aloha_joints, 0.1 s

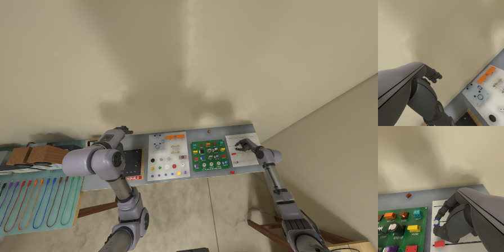R joints -8 28 89 54 -47 22, 431 -359 90, 2 62 -78, 93 -31 -22, 3, tips 14 33 124, 21 57 126, 5 45 63, -12 43 55, -28 40 51. L joints 8 -1 139 2 -106 -9, 428 265 373, 7 6 -100, -99 15 -6, 96, tips 15 12 123, 26 -105 124, 5 -106 125, -16 -106 122, -40 -102 103. Torso joints 738. Base. Head -6 64. Camera 221 -6 930, 43 -4 -90, -10 -100 0
[0.137, -0.017, 2.422, 0.029, -1.856, -0.162, 1.00, 0.015, 0.012, 0.123, 0.026, -0.105, 0.124, 0.005, -0.106, 0.125, -0.016, -0.106, 0.122, -0.040, -0.102, 0.103, -0.142, 0.497, 1.560, 0.943, -0.822, 0.392, 0.04, 0.014, 0.033, 0.124, 0.021, 0.057, 0.126, 0.005, 0.045, 0.063, -0.012, 0.043, 0.055, -0.028, 0.040, 0.051, 0.738, 0.000, 0.000, 0.000, -0.099, 1.122]

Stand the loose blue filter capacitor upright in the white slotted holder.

[0.137, -0.018, 2.422, 0.029, -1.856, -0.161, 1.00, 0.015, 0.012, 0.123, 0.026, -0.105, 0.124, 0.005, -0.106, 0.125, -0.016, -0.106, 0.122, -0.040, -0.102, 0.103, -0.075, 0.471, 1.438, 1.037, -0.743, 0.238, 0.00, 0.017, 0.044, 0.121, 0.020, 0.046, 0.121, 0.005, 0.045, 0.063, -0.012, 0.043, 0.055, -0.027, 0.040, 0.051, 0.738, 0.000, 0.000, 0.000, -0.099, 1.122]
